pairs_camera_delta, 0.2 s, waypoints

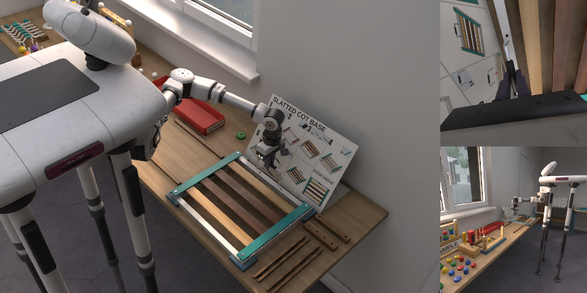R 191 68 1694, 1 73 68, -74 46 -49, 13. Base. Camera 1310, 0 -73 -68

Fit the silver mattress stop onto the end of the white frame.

position x=+7 y=+8 z=+1 rotation rx=-0.5 ry=+0.2 rz=-0.2 grip=-13 | base forward=+0 left=+0 turn_left=+0.0
